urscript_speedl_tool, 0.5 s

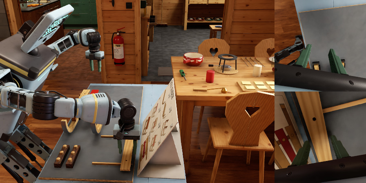R -53 737 973, 0 100 0, -100 0 7, 52. L -276 609 1657, -1 100 -1, 92 0 -39, 44. Base. Camera 777, -1 42 91, 100 1 0

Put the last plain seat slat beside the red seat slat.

speedl(in_tool([0.001, 0.001, 0.014, 0.00, 0.00, 0.00]), a=5) # right
rq_move(227) # right
speedl(in_tool([0.000, 0.000, 0.000, 0.00, 0.00, 0.00]), a=5) # left
rq_move(154) # left
set_base([0.000, 0.000, 0.000])
